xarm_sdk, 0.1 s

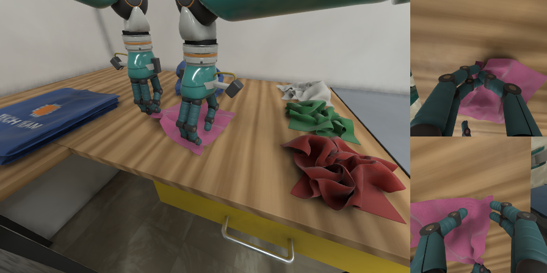R 465 86 44, -3 1 -100, -93 36 3, 40, tips 0 -29 145, 12 28 147, -12 27 147. L 533 242 51, 0 0 -100, 100 -6 0, 0, tips 0 7 146, 12 -6 148, -12 4 143. Base. Head 12 38. Camera 192 18 248, 77 16 -62, 21 -98 0
right.set_servo_cartesian([465.0, 86.3, 44.2, 178.5, -0.2, -111.1])
right.set_gripper_position(266)
right.move_thumb(0.0, -29.0, 145.0)
right.move_index(11.5, 27.7, 146.7)
right.move_middle(-11.5, 27.4, 146.9)
left.set_servo_cartesian([533.5, 242.2, 51.2, -179.8, -0.2, 86.8])
left.set_gripper_position(0)
left.move_thumb(0.0, 7.3, 145.5)
left.move_index(11.5, -5.7, 147.5)
left.move_middle(-11.5, 3.5, 143.5)
base.move(0.0, 0.0, 0.0)
head.move(12.1, 38.0)

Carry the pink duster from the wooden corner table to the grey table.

right.set_servo_cartesian([463.3, 89.1, 39.2, 177.8, -0.1, -111.6])
right.set_gripper_position(262)
right.move_thumb(0.0, -28.7, 144.9)
right.move_index(11.5, 26.7, 146.7)
right.move_middle(-11.5, 28.0, 147.4)
left.set_servo_cartesian([533.5, 242.1, 51.2, -179.8, -0.2, 86.7])
left.move_thumb(0.0, -7.6, 138.2)
left.move_index(11.5, 8.6, 141.4)
left.move_middle(-11.5, 8.2, 141.3)
base.move(-0.1, 0.0, 0.0)
